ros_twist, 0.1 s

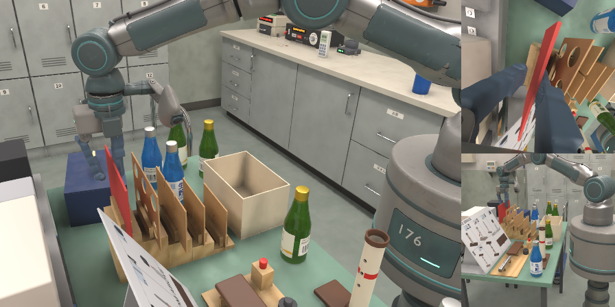R 634 -430 227, 0 0 -100, -99 16 0, 20. Base. Camera 840 244 628, -53 -71 -46, -81 58 3

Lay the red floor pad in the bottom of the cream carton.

twist: {linear: {x: 0.000, y: 0.000, z: 0.000}, angular: {x: 0.00, y: 0.00, z: 0.00}}
gripper: {position: 0.000}
cmd_vel: {linear: {x: 0.000, y: 0.000}, angular: {z: 0.00}}
